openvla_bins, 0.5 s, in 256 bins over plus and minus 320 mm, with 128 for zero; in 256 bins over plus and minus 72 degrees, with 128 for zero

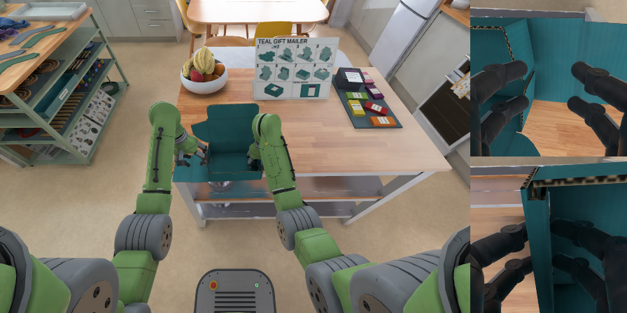R 99 31 836, 0 50 86, -100 1 -1, 8, tips 18 -15 144, 18 9 143, -18 10 144, -18 -14 144. L -155 12 756, 16 49 86, -99 10 13, 38, tips 19 27 147, 18 -27 147, -18 -27 146, -18 27 146. Base. Head 0 55. Camera 728, 0 -57 -82

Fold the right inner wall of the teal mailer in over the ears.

126 127 129 125 128 128 62 128 124 129 128 133 129 128 133 129 128 124 129 95 147 131 126 152 113 111 128 131 128 128 125 128 128 125 128 128 130 128 128 128 128 128 128
